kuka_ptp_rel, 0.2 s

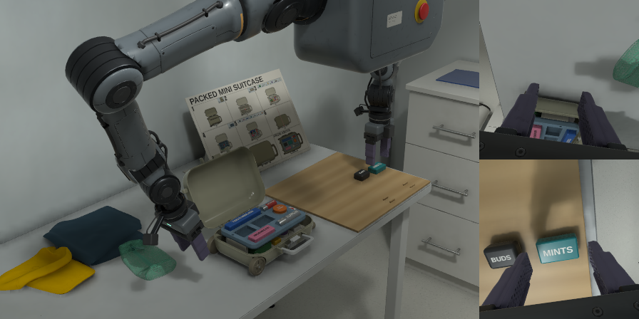R joints 57 70 -122 93 -27 -13 -73, 256 -474 55, 0 0 -100, 3 -100 0, 72. L joints 33 79 -95 113 -26 -8 18, 208 329 117, 1 -37 -93, 100 3 0, 50. Torso joints 589. Base. Camera -732 1076 877, 66 -63 -41, -70 -71 -4

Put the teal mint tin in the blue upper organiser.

R: PTP_REL {A1 -1.57, A2 -1.62, A3 0.01, A4 -1.82, A5 1.42, A6 0.30, A7 0.75}
